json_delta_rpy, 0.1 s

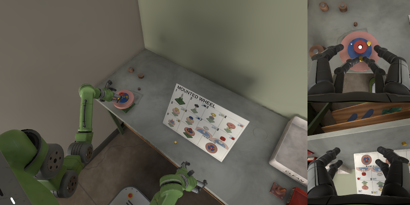R 454 -209 121, 54 -14 -83, 18 98 -5, 90, tips 19 -53 146, 18 53 146, -18 53 147, -18 -53 147. L 544 442 144, 61 1 -79, 1 -100 0, 73, tips 18 44 146, 18 -45 147, -18 -5 145, -18 19 150. Base. Camera 242 -232 1017, 38 42 -82, 65 -75 -8

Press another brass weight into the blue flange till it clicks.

{"left": {"grip": 0.57}}
